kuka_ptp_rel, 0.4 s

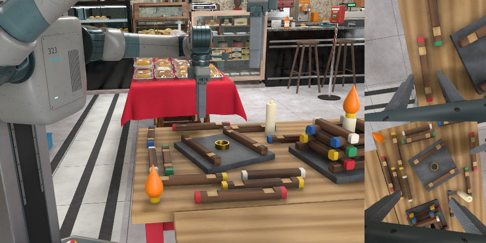R joints 131 -5 -136 57 -30 82 -140, 681 26 1087, 0 0 -100, 0 100 0, 128. L joints 78 54 -71 127 90 -101 92, 478 267 867, 0 0 -100, 34 -94 0, 59. Torso joints 592. Base. Camera 746 -917 1213, -26 92 -30, 96 27 -2

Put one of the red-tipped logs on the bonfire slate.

L: PTP_REL {A1 0.07, A2 0.09, A3 0.08, A4 0.12, A5 0.19, A6 -0.05, A7 0.06}
L: GRIP(46.1)
